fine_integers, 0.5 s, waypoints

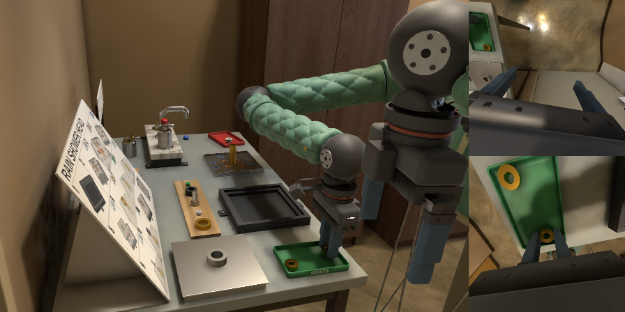R 503 176 23, 0 0 -100, 17 -98 0, 26. L 560 469 252, 0 0 -100, 0 100 0, 110. Base. Camera 784 811 493, -10 -92 -38, -99 9 5
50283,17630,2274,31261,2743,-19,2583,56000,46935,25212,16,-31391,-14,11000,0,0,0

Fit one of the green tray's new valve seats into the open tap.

50317,17617,4175,31272,2741,-1,23,55998,46899,25227,13,-31401,-30,11000,2,1,-3
